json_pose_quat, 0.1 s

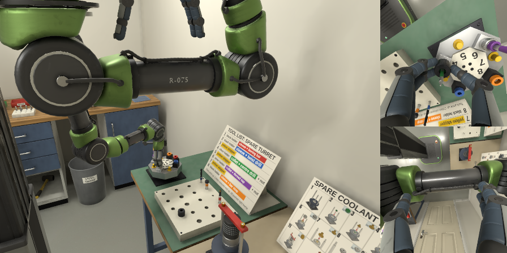R 258 -222 1616, 0 0 -100, 100 0 0, 126, tips 0 -75 146, 12 74 147, -12 74 147. L 469 457 919, -2 -2 -100, 54 84 -2, 23, tips 0 21 145, 12 -19 147, -12 -20 146. Base. Camera 85 -691 1639, 41 83 -39, 90 -44 0
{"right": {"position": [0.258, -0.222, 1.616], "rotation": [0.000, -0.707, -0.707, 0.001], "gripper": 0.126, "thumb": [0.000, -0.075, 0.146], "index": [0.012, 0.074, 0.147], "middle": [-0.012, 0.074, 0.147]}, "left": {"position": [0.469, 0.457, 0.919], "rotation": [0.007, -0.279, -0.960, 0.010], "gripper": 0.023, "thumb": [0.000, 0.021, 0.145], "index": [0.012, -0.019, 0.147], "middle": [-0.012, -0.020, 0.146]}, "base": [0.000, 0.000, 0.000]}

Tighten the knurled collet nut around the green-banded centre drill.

{"right": {"rotation": [0.000, -0.707, -0.707, 0.000]}, "left": {"position": [0.469, 0.458, 0.920], "rotation": [-0.001, -0.414, -0.910, 0.003], "gripper": 0.009, "thumb": [0.000, 0.020, 0.145], "index": [0.012, -0.018, 0.147], "middle": [-0.012, -0.019, 0.146]}}
